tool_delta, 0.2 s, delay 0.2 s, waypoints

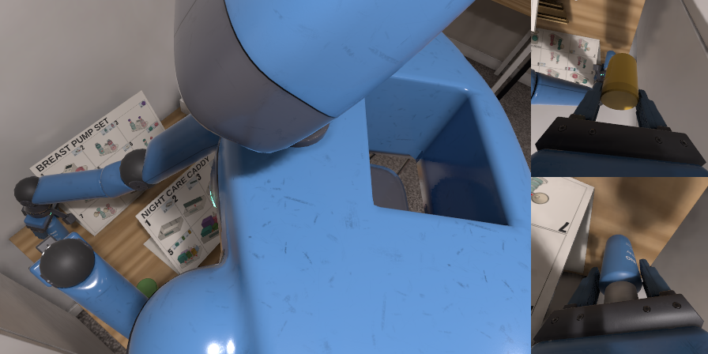R -567 1042 461, -21 98 2, -11 0 -99, 66. L -364 744 260, -48 81 33, -59 -2 -81, 57. Base. Camera 1131, 9 83 55, 99 -10 0

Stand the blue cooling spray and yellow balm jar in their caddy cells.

R500500499500500500489 L500500500500501500493 B501500500
